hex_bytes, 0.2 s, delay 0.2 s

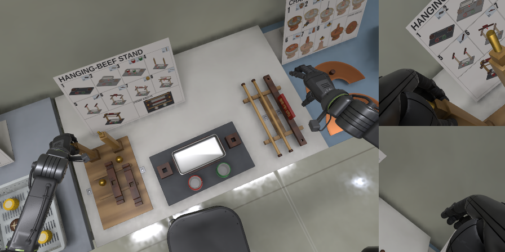R 316 674 315, -12 94 32, -31 -34 89, 81, tips 9 -12 102, 18 86 105, 3 84 105, -10 84 102, -23 83 89. L -385 845 174, 0 100 -1, 39 -1 -92, 20, tips 15 -26 105, 18 -59 106, 3 -59 105, -10 -69 102, -23 -70 92. Base. Camera 1047, 0 96 28, 100 0 0

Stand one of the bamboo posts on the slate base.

800800800800800800014800800800800800800800800800800800800800800800800800800800800800F697F97BB7D980181A7FC80181F7E8800800800800800800800800800
